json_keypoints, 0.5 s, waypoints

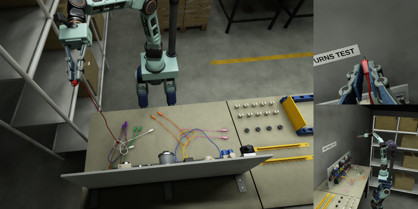R 565 -290 702, 96 1 -27, 1 -100 0, 13. Base. Camera 993 -42 1164, -53 2 -85, 9 100 -3
{"arm": {"points": [449.6, -291.3, 733.8, 565.0, -273.9, 701.6, 565.4, -306.6, 701.7]}, "base": [0.0, 0.0, 0.000]}

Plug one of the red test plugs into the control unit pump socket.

{"arm": {"points": [446.6, -291.8, 759.8, 562.4, -280.7, 728.6, 562.6, -300.7, 728.6]}, "base": [0.2, 0.0, 0.000]}
